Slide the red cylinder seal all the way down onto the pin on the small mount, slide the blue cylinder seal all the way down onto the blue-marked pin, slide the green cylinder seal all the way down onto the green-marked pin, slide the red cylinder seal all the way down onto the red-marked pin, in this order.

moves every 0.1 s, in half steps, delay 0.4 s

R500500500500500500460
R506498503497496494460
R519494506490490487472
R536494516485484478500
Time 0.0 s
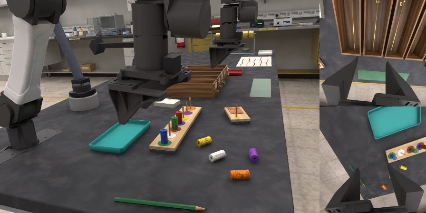C518 R484544373499600501544499590075 L549547505499600499544501590075

R554494530480478468500
R569490544477470458500
R583488555476468450500
R588488563476466446500
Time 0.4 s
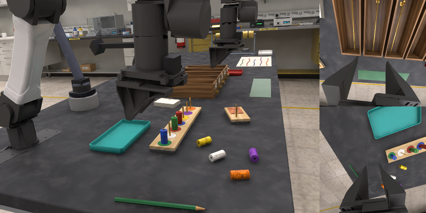C518 R485544374500600501544499590034 L549547505499600499544501590075

R590492566478466446500
R591494574480464444500
R594494582481464442500
R591494590483462442500
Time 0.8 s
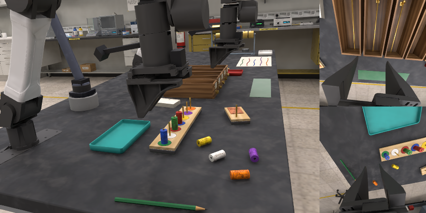C518 R491544380513599495533500594034 L549547505499600499544501590075

R586492599485462441500
R580492604487464441500
R572492607489464443500
R562494602492466447500
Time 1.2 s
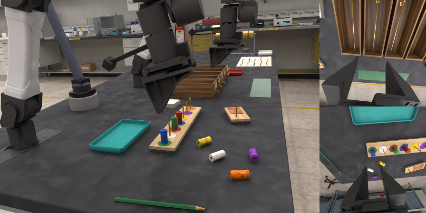C518 R500546391532594492518502598034 L549547505499600499544501590075

R551498595495470454500
R539510576496476464500
R529530557496482480500
R520534536
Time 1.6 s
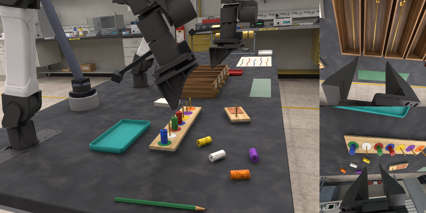C518 R507547406551586496502504600034 L549547505499600499544501590075

R514526519
R511522507
R506520501496498500500
hold
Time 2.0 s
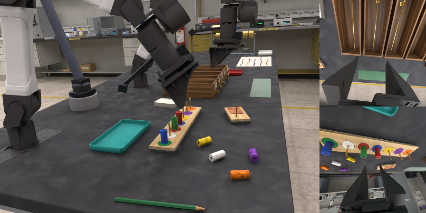C518 R511551417561579502491505599034 L549547505499600499544501590075

hold
hold
hold
hold
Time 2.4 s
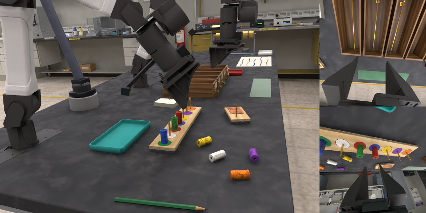C518 R512551418564577502490506599034 L549547505499600499544501590075

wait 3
R502520514504498498500
R501526526509498495500
R501546530512498497500
R495562529510498499500
R497564525
R500560518506498501500
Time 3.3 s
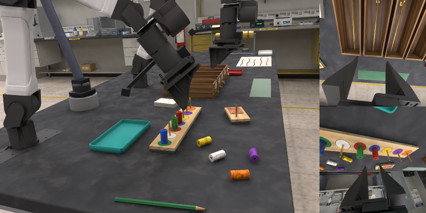C518 R512552418563577502489506599034 L549547505499600499544501590075

R500548514
hold
hold
hold
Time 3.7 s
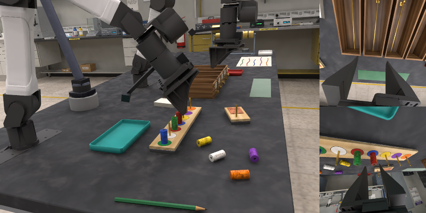C518 R512556421564577504489504599034 L549547505499600499544501590075

hold
R497516508502500502474
hold
hold
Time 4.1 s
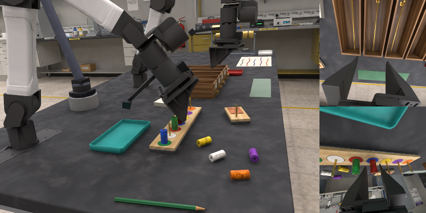C518 R512561421564577505489503599034 L549547505499600499544501590075

hold
hold
hold
hold
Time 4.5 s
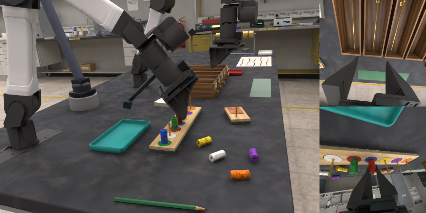C518 R512560422565576506489502599015 L549547505499600499544501590075

hold
R498480502502500500500
R500444502502500498500
R500416500500502496500
R504396498
R532402494498504500500
R570426492498506504500
R612454495498508504500
R649480499
R649514499499508508500
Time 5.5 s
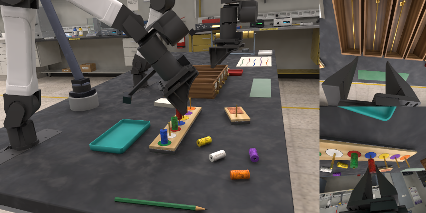C518 R512555421564576506489502599015 L549547505499600499544501590075

R636530497499508512500
R622530494499508510500
R606524492499508506500
R579524491
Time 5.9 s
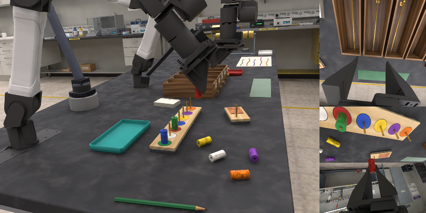C518 R525544422568573505490502599015 L549547505499600499544501590075

R551528490
R527532491
hold
hold
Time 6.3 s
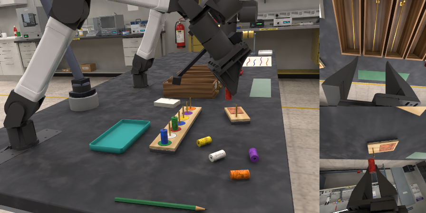C518 R547546423567574504492502600015 L549547505499600499544501590075

hold
hold
R505506489500504502500
hold
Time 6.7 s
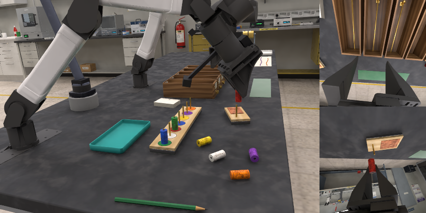C518 R551549423566575503492503600015 L549547505499600499544501590075

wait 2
R503486512504498496500
R503474530505494491500
R502498536504490496500
R500524538502488500500
R500532532
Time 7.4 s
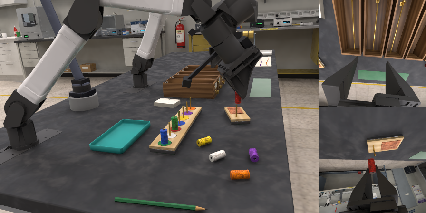C518 R551549423566575503492502600015 L549547505499600499544501590075

R499530526500490502500
hold
hold
hold
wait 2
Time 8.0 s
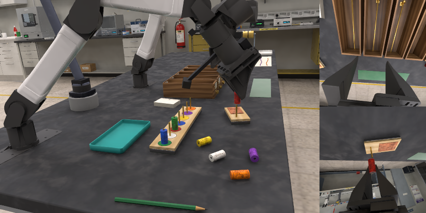C518 R551550426566575506489502599015 L549547505499600499544501590075

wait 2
R503520508
R503522508502498504500
R501524508
R501526506
R501534506501498506500
R500542504499498508500
R496552502499498512500
R490558501498498514500
R490552501
hold
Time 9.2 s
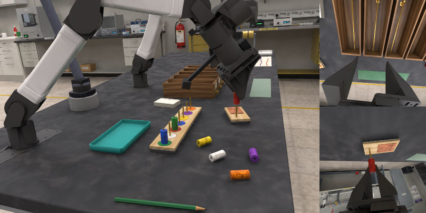C518 R551551427566575507488502599015 L549547505499600499544501590075

hold
hold
R500500500500500498500
R508484499499502488500
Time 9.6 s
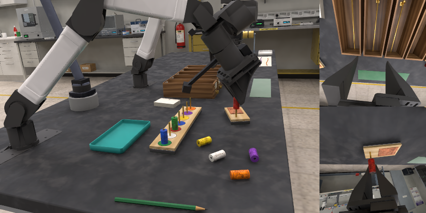C518 R551555427563577506488502599015 L549547505499600499544501590075

R508508497499502492500
R506538497498502496500
R504544498498502498500
R504542500
R502546498498500500500
R500550498
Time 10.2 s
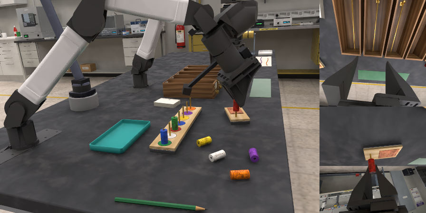C518 R551556427563577506488502599015 L549547505499600499544501590075

R500546498498500502500
hold
hold
R500522500498500502519
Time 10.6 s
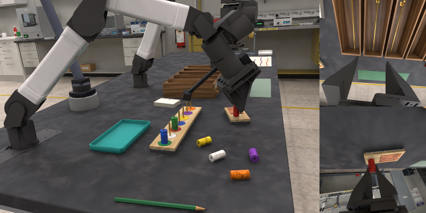C518 R551560426564577506488502599015 L549547505499600499544501590075

R502504500500500500500
R502500500
hold
hold
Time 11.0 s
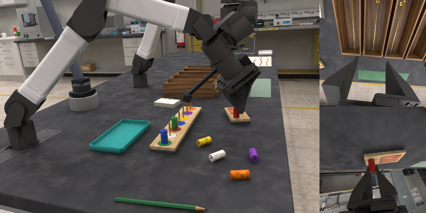C518 R551560426564577506488502599015 L549547505499600499544501590075

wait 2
R502468502500500496500
R504436502501500494500
R502410500
R495390494
R472394465498508500500
R438416429497514510500
R402442400496522519500
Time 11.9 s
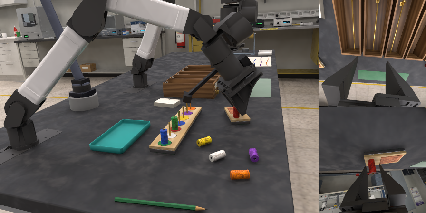C518 R551560426564577506488502599034 L549547505499600499544501590075

R377464375497528525500
R356490365497532528500
R343508375498532532500
R339514393499530530500
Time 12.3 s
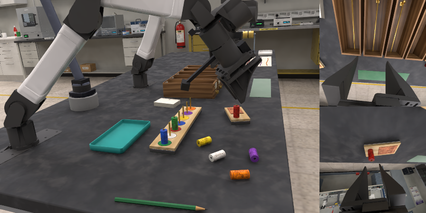C518 R549550424564576505490502599034 L549547505499600499544501590075

R337512408499528528500
R340506420501526524500
R347502429500526520500
R362502439500522518500
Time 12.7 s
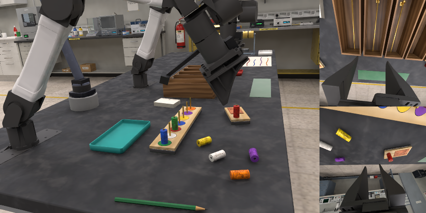C518 R533548407556583496502503600034 L549547505499600499544501590075

R380510451500520518500
R406528466500516520500
R427544478502512522500
R450544486502508520500
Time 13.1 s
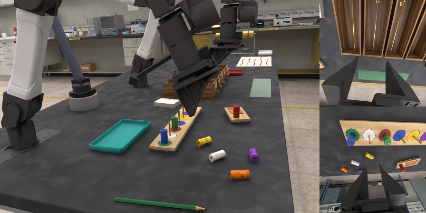C518 R513550396545589491513503599034 L549547505499600499544501590075

hold
hold
hold
R483516496
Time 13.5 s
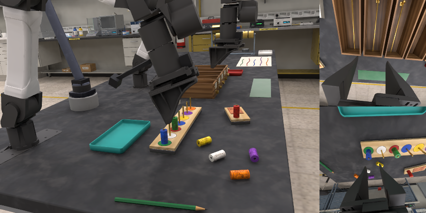C518 R502553392538592489519504598034 L549547505499600499544501590075

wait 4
R495534494500500504500
R504552496502498502500
R505566493
R505572493
R505562493
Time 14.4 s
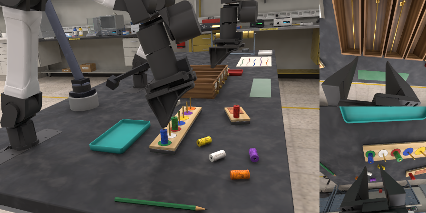C518 R500554391536593489519504598034 L549547505499600499544501590075

R504544496
hold
hold
hold
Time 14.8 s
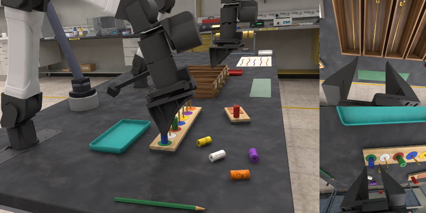C518 R500560391535593490519504598034 L549547505499600499544501590075

R498518498502498502474
hold
R494518499
hold
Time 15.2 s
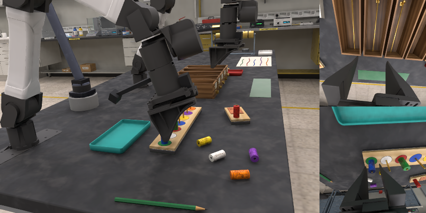C518 R501562391536593490519504598034 L549547505499600499544501590075

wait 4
R498480500502500500500
R502446502500500496500
R503418506
R504398516497498494500
R519402546498490496500
R535424581497480494500
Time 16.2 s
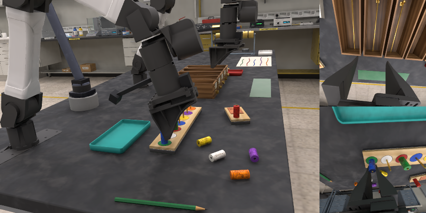C518 R501562390537592490518504598014 L549547505499600499544501590075

R558448620499468492500
R574468655503460488500
R566488654503460490500
R550508635504466496500
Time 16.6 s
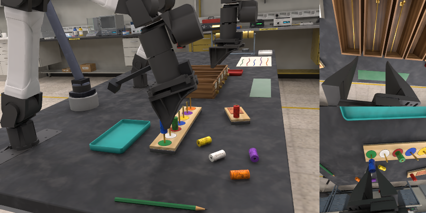C518 R502554391536592489518505598014 L549547505499600499544501590075

R532520605502474500500
R525522576502482500500
R522514548
R521506528502494498500
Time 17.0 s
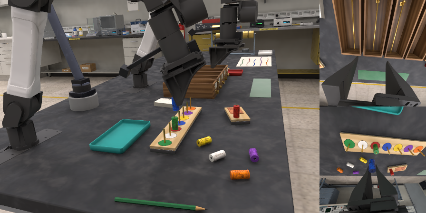C518 R510548408543590494502505600014 L549547505499600499544501590075

hold
hold
hold
hold
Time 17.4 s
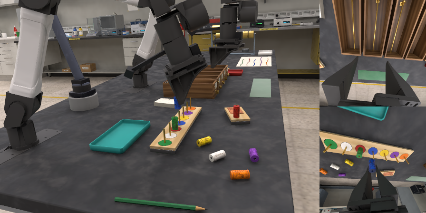C518 R511551420542591499490505599014 L549547505499600499544501590075

hold
hold
hold
R512504513504498500500
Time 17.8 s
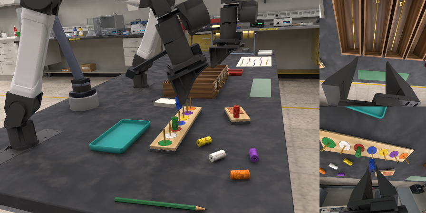C518 R512551421542591500490505599014 L549547505499600499544501590075

R512508515506498499500
R512510515
R512512515506498501500
R512512513
R509514511
R507520507502500504500
R505524506501500506500
R500528504501500508500
R498532504499500510500
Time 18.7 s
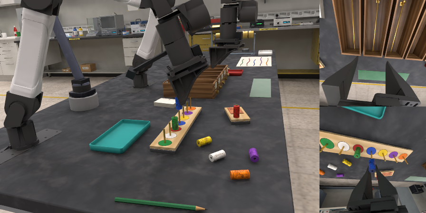C518 R512552422541591501489504599014 L549547505499600499544501590075

hold
hold
hold
hold
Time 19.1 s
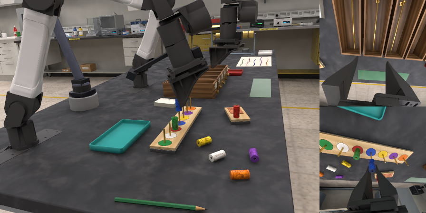C518 R512554422540592501489503599014 L549547505499600499544501590075

R500518498502502504500
R501526494
R501534494504504502500
R502544496
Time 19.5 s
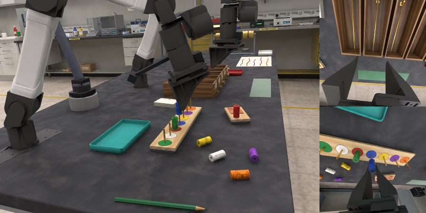C518 R512556421538592501489504599014 L549547505499600499544501590075

R502552496
R502556496
R501556492500504504500
R499556488496504504500
R499548488
hold
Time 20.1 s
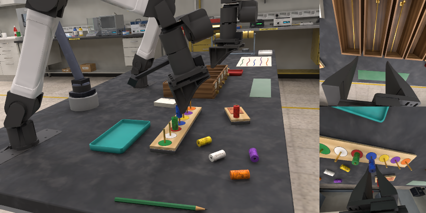C518 R512558421538592501490503599014 L549547505499600499544501590075

hold
R499518492498502500519
R502506496500502500500
R502504498
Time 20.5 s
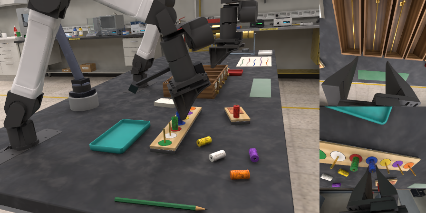C518 R512562421538593501490503599014 L549547505499600499544501590075

R502500498
hold
hold
hold
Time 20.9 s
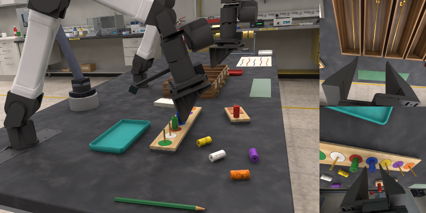C518 R512563421538592501490503599033 L549547505499600499544501590075

hold
R502476498500502498500
R502450498500502496500
R502426498
R501406494501502494500
R491404475499504494500
R476420452499508494500
R470446435497512494500
R472474429498514496500
R475512438498510502500
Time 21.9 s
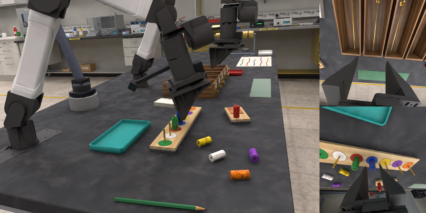C518 R512560421537593501490503599033 L549547505499600499544501590075

R475544459497506510500
R483546478497502510500
hold
hold
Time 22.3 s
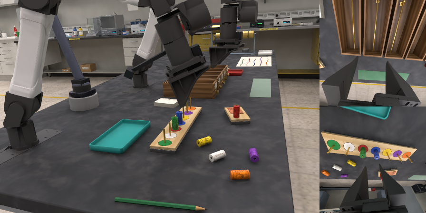C518 R511550415541591499494503600033 L549547505499600499544501590075

R499524494498500504500
hold
hold
hold
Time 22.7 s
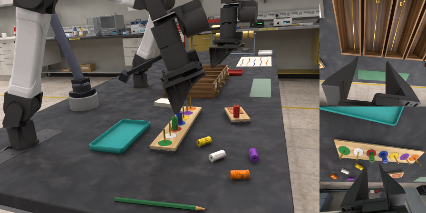C518 R508553411538592498497504600033 L549547505499600499544501590075

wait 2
R500530496
R502540498498500502500
R500554502
R499566506496498504500
R497568506496496504500
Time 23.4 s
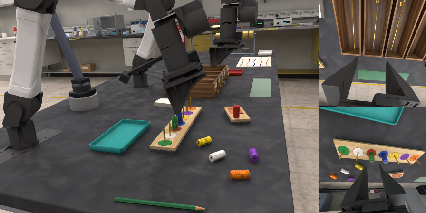C518 R508554411538592498497504600033 L549547505499600499544501590075

R498560504
R498548502496496502500
hold
hold
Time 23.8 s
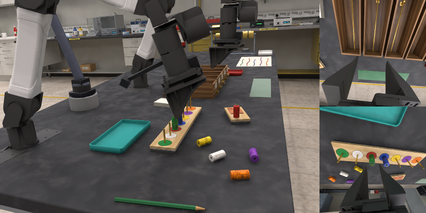C518 R508558411538593498497504600033 L549547505499600499544501590075

hold
hold
R496520502496498504474
hold
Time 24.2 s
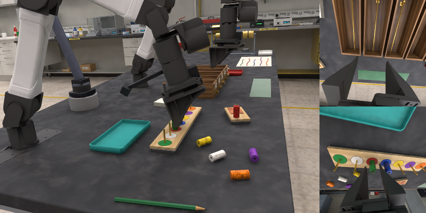C518 R507562411537593498496504600033 L549547505499600499544501590075

hold
hold
hold
hold
